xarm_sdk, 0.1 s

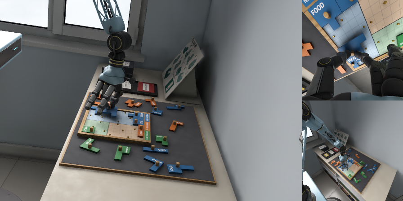R 564 197 67, -3 -5 -100, -56 -83 6, 9, tips 0 -18 176, 30 106 171, 0 14 178, -30 108 170. Base. Camera 622 -1199 706, 8 92 -39, 99 -2 15
arm.set_servo_cartesian([563.7, 197.1, 67.2, 176.5, -0.4, -34.0])
arm.set_gripper_position(49)
arm.move_thumb(0.0, -17.7, 175.8)
arm.move_index(30.3, 105.8, 170.8)
arm.move_middle(0.0, 14.4, 178.1)
arm.move_ring(-30.3, 108.2, 170.1)
base.move(0.0, 0.0, 0.0)

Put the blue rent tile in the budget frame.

arm.set_servo_cartesian([563.8, 197.3, 61.0, 176.7, -0.6, -33.8])
arm.set_gripper_position(0)
arm.move_thumb(0.0, -14.2, 173.9)
arm.move_index(30.3, 105.7, 170.9)
arm.move_middle(0.0, 7.8, 175.8)
arm.move_ring(-30.3, 114.7, 165.1)
base.move(0.1, 0.0, 0.0)
